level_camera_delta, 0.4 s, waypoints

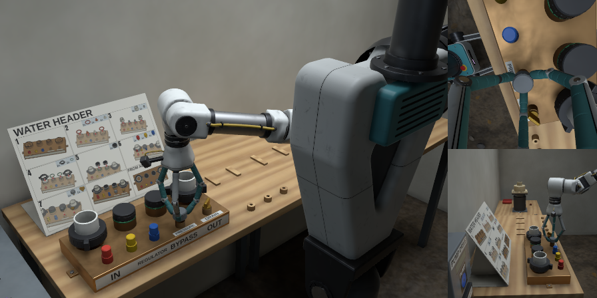R -103 700 968, 0 100 -1, 7 1 100, 30, tips 0 -21 199, 20 9 199, -17 13 199. Base. Camera 787, 1 47 88, 100 -1 0

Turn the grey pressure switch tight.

R499498500500499500502t500499500i501500500m499500500 B500500500
